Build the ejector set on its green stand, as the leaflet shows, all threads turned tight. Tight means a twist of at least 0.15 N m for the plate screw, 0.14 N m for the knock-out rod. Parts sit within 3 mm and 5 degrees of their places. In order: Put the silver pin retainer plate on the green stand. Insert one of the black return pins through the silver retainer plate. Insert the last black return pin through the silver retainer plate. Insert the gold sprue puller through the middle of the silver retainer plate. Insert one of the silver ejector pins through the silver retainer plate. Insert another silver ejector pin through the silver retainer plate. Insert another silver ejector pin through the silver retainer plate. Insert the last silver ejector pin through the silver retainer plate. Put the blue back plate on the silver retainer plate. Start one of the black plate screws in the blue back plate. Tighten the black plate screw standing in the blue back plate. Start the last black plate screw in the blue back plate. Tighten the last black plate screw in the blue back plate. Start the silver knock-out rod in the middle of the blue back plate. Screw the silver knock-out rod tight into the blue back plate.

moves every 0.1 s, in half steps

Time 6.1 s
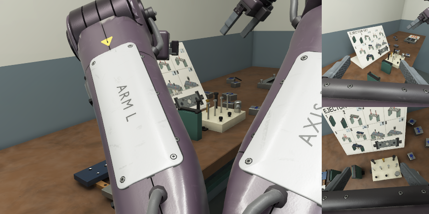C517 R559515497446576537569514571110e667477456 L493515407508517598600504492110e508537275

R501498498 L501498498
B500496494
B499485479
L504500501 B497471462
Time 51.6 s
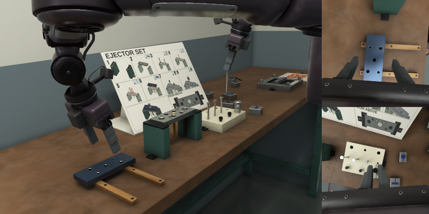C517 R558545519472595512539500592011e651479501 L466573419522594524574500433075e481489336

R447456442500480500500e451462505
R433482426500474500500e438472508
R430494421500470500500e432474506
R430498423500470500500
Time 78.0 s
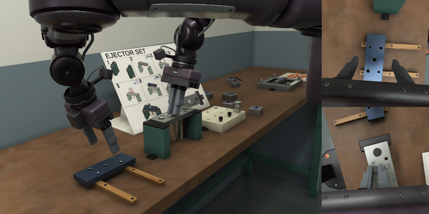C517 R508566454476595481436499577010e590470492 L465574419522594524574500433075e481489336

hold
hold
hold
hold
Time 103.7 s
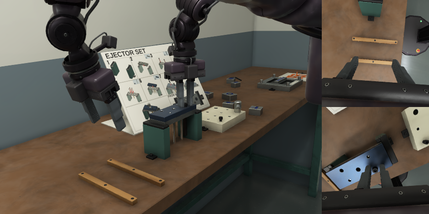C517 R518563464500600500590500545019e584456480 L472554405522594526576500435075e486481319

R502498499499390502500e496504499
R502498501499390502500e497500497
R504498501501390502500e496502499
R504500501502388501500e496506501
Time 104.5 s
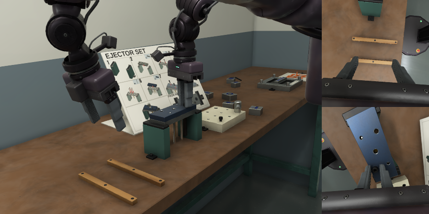C517 R518563464500600500447500585019e584456479 L472554405522594526576500435075e486481319

R504500501499390502500e496506501
R504498501499388502500e496502499
R504500501500388500500e493500494
R502498501502390501500
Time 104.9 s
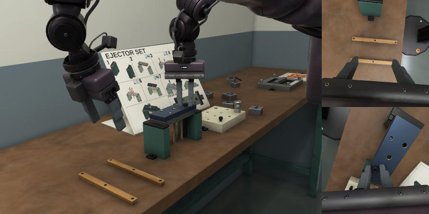C517 R518563464500600500400500506019e584456479 L472554405522594526576500435075e486481319

R502498499502390501500
R502498499500418500500
R504498501500464500500
hold
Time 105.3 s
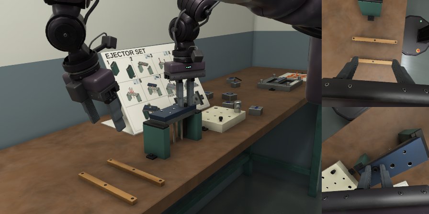C517 R518563464500600500408500460019e583452476 L472554405522594526576500435075e486481319

hold
R502500499500500500481
hold
R502498499
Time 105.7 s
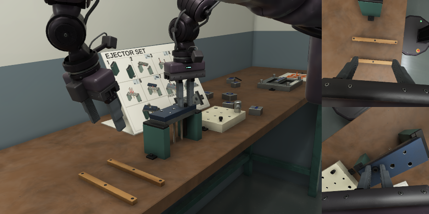C517 R518563464500600500409500460018e583452475 L472554405522594526576500435075e486481319

hold
hold
hold
hold
R504498501499530502500
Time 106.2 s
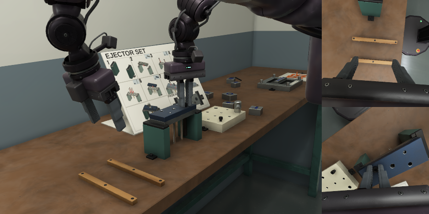C517 R518563464500600500407500462012e583452475 L472554405522594526576500435075e486481319

R502498501499574502500
R502498501498602499500
R502498501498610499500
R502498501500610500500
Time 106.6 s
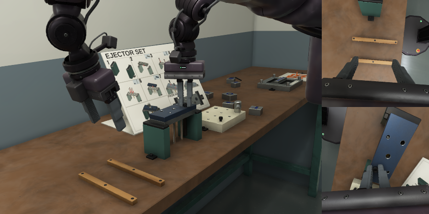C517 R518563464500600500407500536012e584458480 L472554405522594526576500435075e486481319

R502498501500610500500
R502498501500610500500
R502498501500612500500
R502498501499610502500e499526512
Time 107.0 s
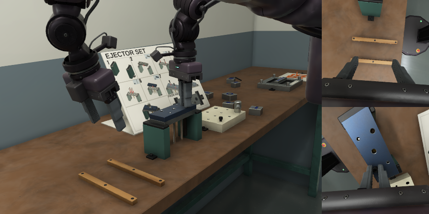C517 R518563464500600500455500589012e584464485 L472554405522594526576500435075e486481319

R502498501499610502500
R502498501500610500500
R502498501500610500500
R501498502500612500500e496510501
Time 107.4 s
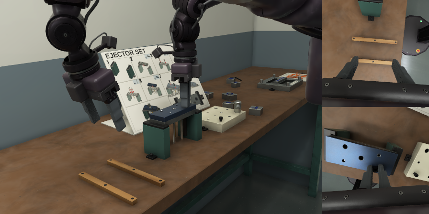C517 R518563464500600500536501593012e585470488 L472554405522594526576500435075e486481319

R501498502500612500500e495500497
R501498502500610500500e495496495
R501498502500610500500e495502497
R501498502502610501500e495502497
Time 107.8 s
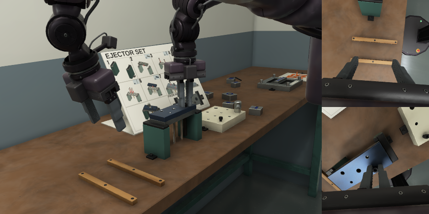C517 R518563464500600499597501526012e585470488 L472554405522594526576500435075e486481319

R501498502500610500500e495502497
R503498503500610500500e493498494
R503498503500610500500e495502497
R503498503500610500500e495500497
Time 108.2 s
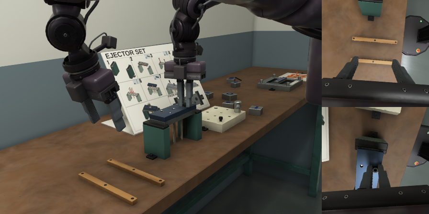C517 R518563464499600499589500455012e585470488 L471554405522594526576500435075e486481319

R503498503501610498500e496504499
R503498503501612498500e491500494
R503498503500612500500e495502497
R504498501500610500500e497500497
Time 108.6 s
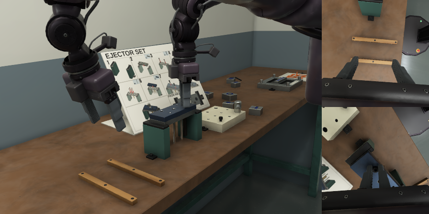C517 R518563464500600500526500403012e585470488 L472554405522594526576500435075e486481319

R504498501500610500500
R504498501500610500500e496510501
R504500501500610500500e495502497
R504498501500582500500
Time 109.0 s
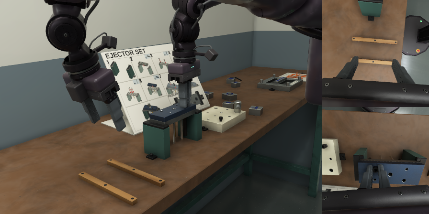C517 R518563464499600500439500421012e585471488 L472554405522594526576500435075e486481319

R504498501500536500500
R504498501500508500500
hold
R504498501500500500510
R504498501500500500507
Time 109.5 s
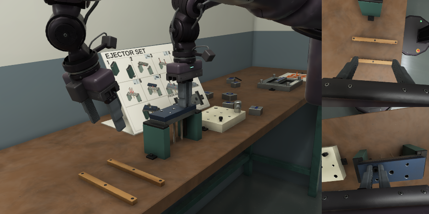C517 R518563464499600500433499426012e585472489 L471554405522594526576500435075e486481319

hold
hold
hold
R502500499500470500500
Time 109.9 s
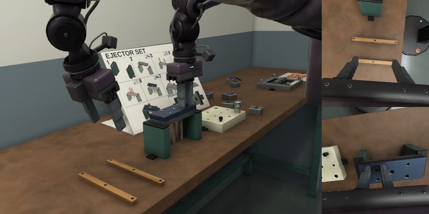C517 R518563465499600500432500426019e585472489 L472554405522594526576500435075e486481319

R502500499500426500500e493482488
R502498499500398500500
R502498499500390500500
R504498499499390502500e496472484
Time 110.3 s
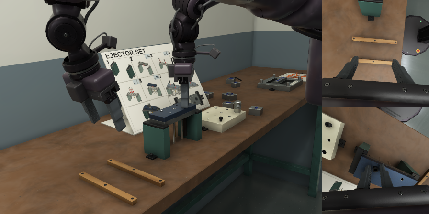C517 R518563464500600500483500401019e585468486 L472554405522594526576500435075e486481319

R504498501499390502500
R504498501500390500500
R504500499502388501500e491476479
R502500499501390502500
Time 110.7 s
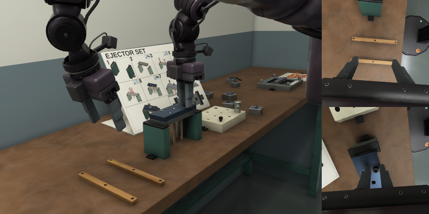C517 R518563464500600500570500429019e584461483 L472554405522594526576500435075e486481319

R502498499500390500500e494474478
R504498501500390500500e494486484
R504498501500390500500
R504498501500390500500e497500497
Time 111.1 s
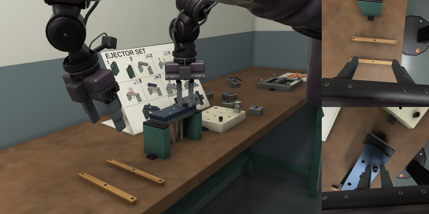C517 R518563464500600500600500504019e584457479 L472554405522594526576500435075e486481319

R502498499499390502500e496504501
R502500501499390502500e496504499
R502498501502390501500e496504499
R504498499502390501500e496504499
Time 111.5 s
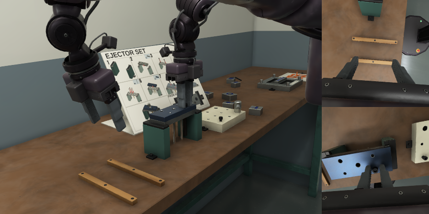C517 R518563464500600500564500577019e584457480 L472554405522594526576500435075e486481319

R504498499500390500500e496502499
R504498501500390500500e496502499
R502498501499390502500e496502499
R502500499499390502500e497502497
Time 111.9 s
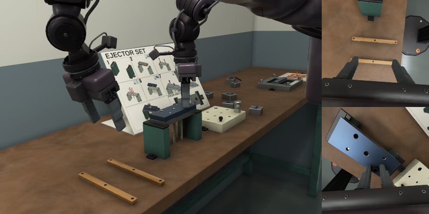C517 R518563464500600500485500599019e584456480 L472554405522594526576500435075e486481319

R502500499500390500500e494504498
R504498499500388500500e494504498
R504498501500388500500e497502497
R504500501500390500500e496504499
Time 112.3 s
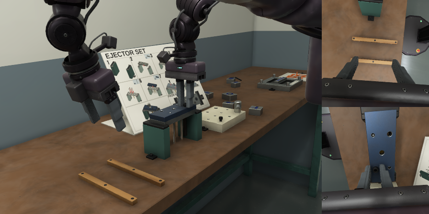C517 R518563464500600500423500563019e584456479 L472554405522594526576500435075e486481319

R502498501500390500500e494504498
R502498501499390502500e495498495
R504500499499390502500
R504498499502420501500
